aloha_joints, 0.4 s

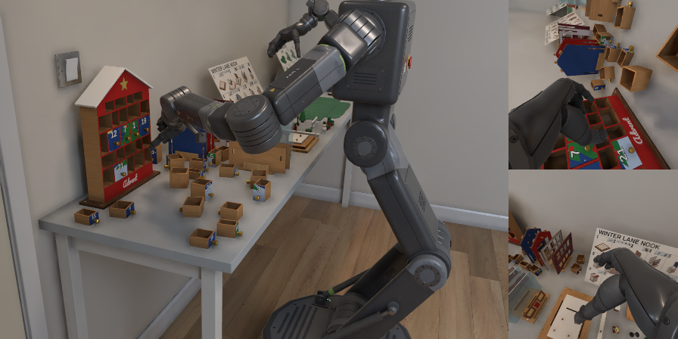R joints 3 61 34 99 90 -89 11, 383 -461 337, 0 50 -86, 100 0 0, 96, tips 15 -12 123, 21 106 124, 4 106 125, -13 107 122, -28 104 102. L joints 39 51 -50 96 80 -37 -82, 541 213 148, 69 0 -72, 1 100 2, 39, tips 15 -10 124, 15 -84 125, 6 -43 74, -10 -40 66, -21 -39 60. Torso joints 376. Base. Camera -179 1388 587, 32 -88 -35, -94 -35 3
[0.674, 0.896, -0.869, 1.669, 1.389, -0.652, -1.438, 0.40, 0.015, -0.010, 0.124, 0.015, -0.084, 0.125, 0.006, -0.043, 0.074, -0.010, -0.040, 0.066, -0.021, -0.039, 0.060, 0.051, 1.059, 0.587, 1.732, 1.567, -1.556, 0.187, 1.00, 0.015, -0.012, 0.123, 0.021, 0.106, 0.124, 0.004, 0.106, 0.125, -0.013, 0.107, 0.122, -0.028, 0.104, 0.102, 0.376, 0.000, 0.000, 0.000]

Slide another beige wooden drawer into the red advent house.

[0.385, 1.104, -0.875, 1.979, 1.223, -0.480, -1.241, 0.40, 0.015, -0.010, 0.124, 0.015, -0.084, 0.125, 0.006, -0.044, 0.074, -0.010, -0.040, 0.066, -0.021, -0.039, 0.060, 0.050, 1.059, 0.587, 1.732, 1.567, -1.556, 0.188, 1.00, 0.015, -0.012, 0.123, 0.021, 0.106, 0.124, 0.004, 0.106, 0.125, -0.013, 0.107, 0.122, -0.028, 0.104, 0.102, 0.376, 0.000, 0.000, 0.000]
